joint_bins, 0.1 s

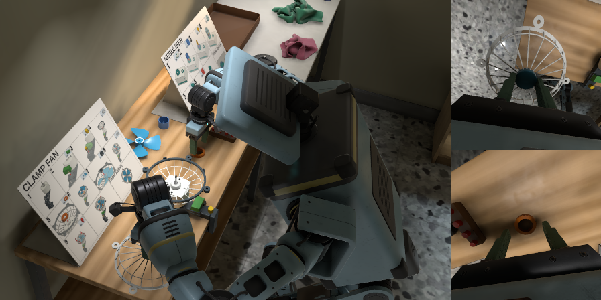R joints 106 57 -74 120 82 -96 -99, 455 -262 43, 0 0 -100, 34 94 0, 64. L joints 130 60 -76 112 -79 107 44, 465 308 196, 1 0 -100, -17 -99 0, 39. Torso joints 305. Base. Camera 229 1087 1303, 7 -73 -68, -98 -17 8

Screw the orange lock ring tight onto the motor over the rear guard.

125 128 127 128 125 131 128 149 128 128 128 128 128 128 128 0 128 128 128 128
